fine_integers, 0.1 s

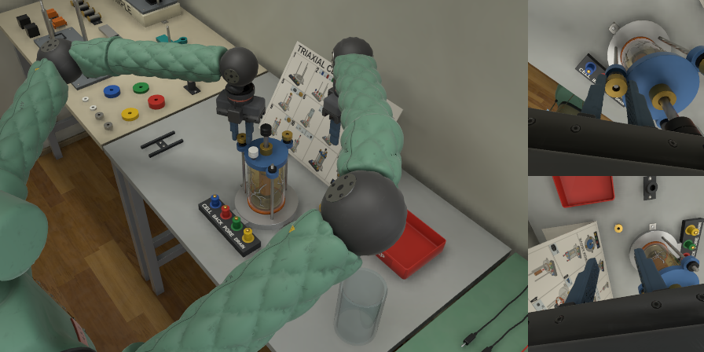R 871 -29 294, 0 0 -100, -100 -4 0, 47. L 732 180 229, 0 0 -100, 48 -88 0, 26. Base. Camera 82 -666 1151, 46 54 -71, 76 -65 -1
87077,-2850,29414,22586,-21782,-24,4749,73202,18034,22916,30401,7748,-36,2649,0,0,0

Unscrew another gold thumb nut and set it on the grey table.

87092,-2821,29399,22584,-21779,-19,4749,73176,18001,22925,27848,14426,-40,0,-5,2,-1
